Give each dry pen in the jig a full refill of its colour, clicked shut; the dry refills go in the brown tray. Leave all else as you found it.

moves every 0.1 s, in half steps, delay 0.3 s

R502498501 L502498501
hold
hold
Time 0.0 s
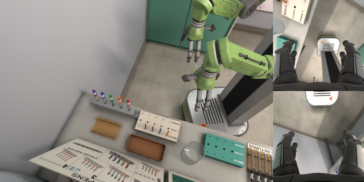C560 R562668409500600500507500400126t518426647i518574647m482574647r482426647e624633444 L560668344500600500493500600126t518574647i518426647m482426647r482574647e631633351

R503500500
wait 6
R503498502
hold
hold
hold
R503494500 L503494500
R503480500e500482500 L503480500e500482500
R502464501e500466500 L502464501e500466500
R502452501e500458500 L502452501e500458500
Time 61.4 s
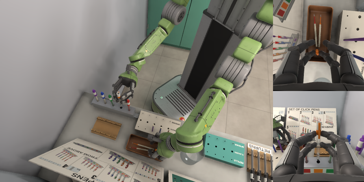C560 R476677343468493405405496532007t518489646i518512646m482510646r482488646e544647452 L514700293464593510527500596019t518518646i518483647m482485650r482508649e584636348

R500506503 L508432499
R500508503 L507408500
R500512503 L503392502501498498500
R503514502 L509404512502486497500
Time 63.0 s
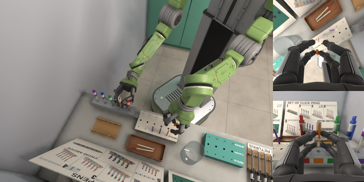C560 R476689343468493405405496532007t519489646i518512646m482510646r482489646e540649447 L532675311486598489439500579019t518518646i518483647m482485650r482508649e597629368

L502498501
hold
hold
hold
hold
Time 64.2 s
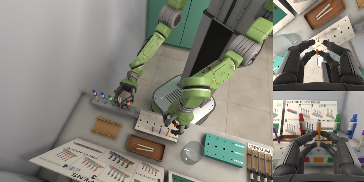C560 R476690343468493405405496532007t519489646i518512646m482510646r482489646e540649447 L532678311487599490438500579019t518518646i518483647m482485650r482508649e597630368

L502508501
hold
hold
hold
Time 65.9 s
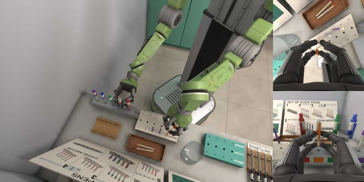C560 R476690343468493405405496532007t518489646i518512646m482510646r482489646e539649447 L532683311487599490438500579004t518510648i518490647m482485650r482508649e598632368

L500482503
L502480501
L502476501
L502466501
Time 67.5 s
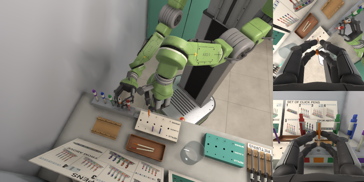C560 R476689343468494405405496532007t518489646i518512646m482510646r482489646e539648447 L508651324485599493458500591004t518510648i518490647m482485650r482508649e580617363

L435500553500518503500
L459510547500516503500
L479510534499512502500
L493506520
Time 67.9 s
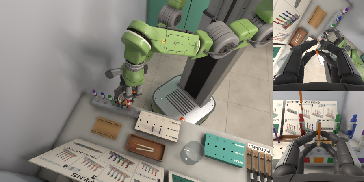C560 R476689343468493405405496532007t518489646i518512646m482510646r482489646e540648447 L486646335485599495472500596004t518510648i518490647m482485650r482508649e565610362

R502498501
L503500500500500503500
hold
hold
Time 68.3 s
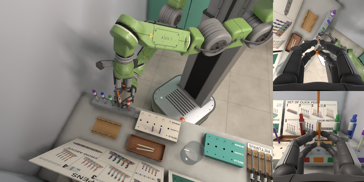C560 R476689343468493405405496532007t518489646i518512646m482511646r482489646e540648447 L480648343484599496480501598004t518510648i518490647m482485650r482508649e561609365

hold
hold
L503500502503500500500
L503502502506500502500
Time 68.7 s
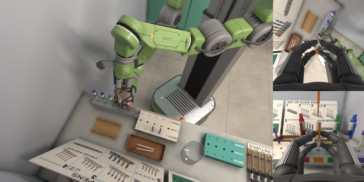C560 R476689343468493405405496532007t518489646i518512646m482510646r482489646e540648447 L480648343483599497480500598004t518510648i518490647m482485650r482508649e561610365

L503508500508500503500
L504516498506500502500
L504526501504500501500
L503530502
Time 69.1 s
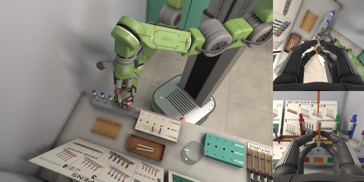C560 R476689343468493405405496532007t518489646i518512646m482510646r482489646e540648447 L480648343483599499480498598004t518510648i518490647m482485650r482508649e561610364

L502526501
L502518501
hold
hold
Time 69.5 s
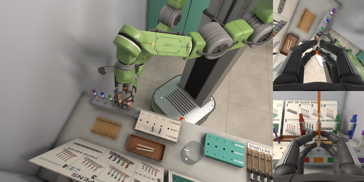C560 R476689343468493405405496532007t518489646i518512646m482510646r482489646e540648447 L480654343482598502480494598004t518510648i518490647m482485650r482508649e563612364

hold
L502500501
hold
hold
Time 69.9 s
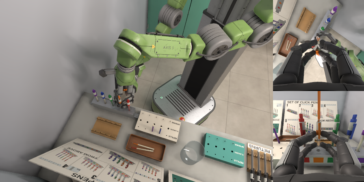C560 R476689343468493405405496532007t518489646i518512646m482510646r482489646e540648447 L480656343482598502481494598004t518510648i518490647m482485650r482508649e563614364

L503500502501500498500
L503502502e495506496
L502508501
L502516501
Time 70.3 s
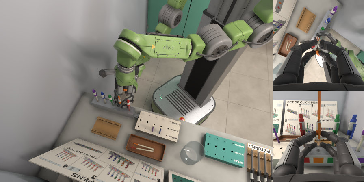C560 R476689343468493405405496532007t518489646i518512646m482510646r482489646e540648447 L480656343482598502480494598004t518510648i518490647m482485650r482508649e563614364

L503526500
L504542501
L502544501
L502536501
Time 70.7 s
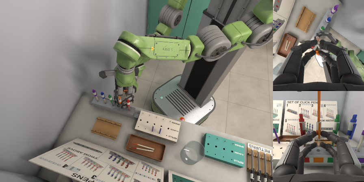C560 R476689343468493405405496532007t518489646i518512646m482511646r482489646e540649448 L480658343483598503480494598004t518510648i518490647m482485650r482508649e562615364

L502522501
hold
hold
hold
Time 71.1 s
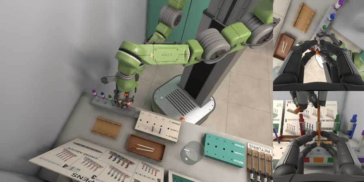C560 R476689343468493405405496532007t518489646i518512646m482511646r482489646e540649447 L480666343483599503480494598004t518510648i518490647m482485650r482508649e563619364

hold
Lt500515499i500489500
Lt500514498i500491499
Lt500516499i500490500
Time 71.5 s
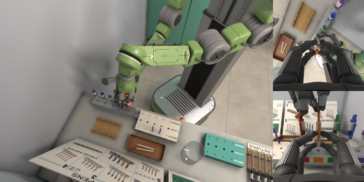C560 R476689343468493405405496532007t518489646i518512646m482511646r482489646e540649447 L480668343483598503480494598004t518510648i518490647m482485650r482508649e564620364

Lt500502500i500498500
Lt500497501i500501501
Lt500494501
hold
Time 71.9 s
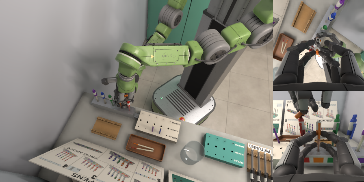C560 R476689343468493405405496532007t518489646i518512646m482510646r482489646e540649447 L480668343483598503480494598027t518524646i518481646m482485650r482508649e564620364

hold
hold
hold
hold
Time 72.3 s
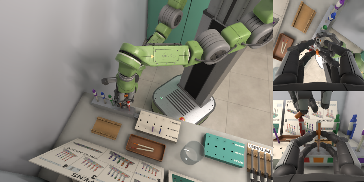C560 R476689343468493405405496532007t518489646i518512646m482511646r482489646e540649447 L480668343483598503480494598023t518521647i518482647m482485650r482508649e564620364

L503492500499500504500
L502486501499502512500
L499486502496504529500
L497486500492506547500
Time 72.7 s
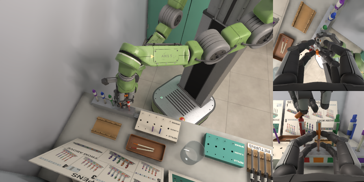C560 R476689343468493405405496532007t518489646i518512646m482511646r482489646e540649447 L480668343483598503480494598022t518520647i518482647m482485650r482508649e564620364

L498488499488510559500
L497490498486510565500
L496492499485510566500
L494494498486510565500
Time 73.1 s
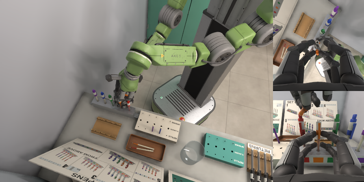C560 R476689343468493405405496532007t518489646i518512646m482510646r482489646e540649447 L479666343463593501485493599022t518520647i518482647m482485650r482508649e573626366

L494500498488508556500
L495508496491506546500
L498514499494502528500
L503516500
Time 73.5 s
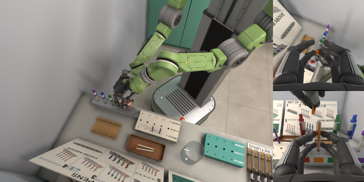C560 R476689343468493405405496532007t518489646i518512646m482511646r482489646e540649447 L476663343425566498495498600022t518520647i518482647m482485650r482508649e593639372

L502510501
hold
hold
hold
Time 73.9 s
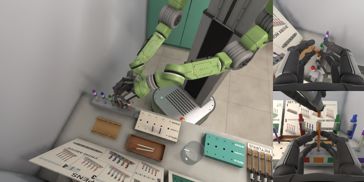C560 R476689343468493405405496532007t518489646i518512646m482510646r482489646e540649447 L475665342412548497497502600022t518520647i518482647m482485650r482508649e601643375

L502500504499500502500
L504502505496502502500
L504504508493502500500
L504506508493500500500
L502512507
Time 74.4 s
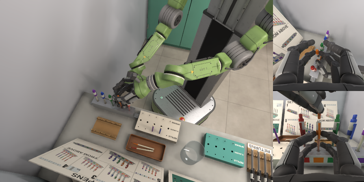C560 R476689343468493405405496532007t518489646i518512646m482510646r482489646e540649447 L475666342412548496497502600022t518520647i518482647m482485650r482508649e601644375

L502516504
L502516501
L502512501
hold
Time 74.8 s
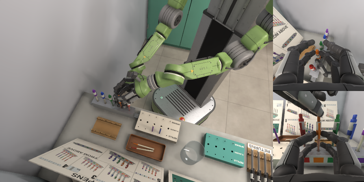C560 R476689343468493405405496532007t518489646i518512646m482511646r482489646e540649447 L476668343412548495498506600022t518520647i518482647m482485650r482508649e602644375

L502500501
hold
hold
Li500501500m500493498r500508500
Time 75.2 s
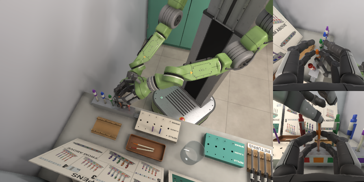C560 R476689343468493405405496532007t518489646i518512646m482510646r482489646e540649447 L476671343412548495498506600022t518520647i518482647m482485650r482508649e602645375

Lm500492498r500510500
Rt500517491i500477489m500481491r500519492 Lm500492498r500509499
Lt500499500m500497498r500507500
Li500499499m500502498r500502499
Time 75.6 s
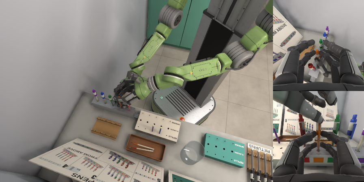C560 R476689343468493405405496532007t518489646i518512646m482511646r482489646e540649447 L476671343412548495498506600022t518520647i518482647m482484650r482510649e602645375

Lt500498499m500504499r500500499
hold
hold
Lm500501500r500500499
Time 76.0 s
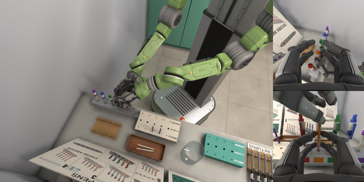C560 R476689343468493405405496532007t518489646i518512646m482511646r482489646e540649447 L476671343412548495498506600020t518519647i518483647m482479647r482519648e602645375

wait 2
L502488501
L502478501
L500472493
L498474486
